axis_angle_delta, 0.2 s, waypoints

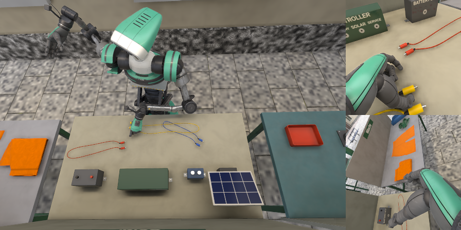R 216 -408 535, 90 24 -35, 11 -92 -36, 96, tips 15 -12 123, 21 106 124, 4 106 125, -13 107 122, -28 104 102. L 407 -50 15, 7 -46 -88, -99 -14 0, 44, tips 15 -6 120, 15 -87 121, 6 -44 75, -10 -40 66, -21 -39 60. Base. Camera 803 379 1211, -43 -11 -90, -19 98 -3

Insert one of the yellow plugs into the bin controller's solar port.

right position: 0.0 0.0 0.0
left position: 0.0 0.0 -0.4; rotation: -0.04 -0.17 -0.99 0.9; gripper: 4.4; thumb: -0.2 0.0 0.0; index: 0.0 0.0 -0.1; middle: 0.0 0.0 0.0; ring: 0.0 0.0 0.1; little: 0.0 0.0 0.1
base: 0.0 0.0 0.0
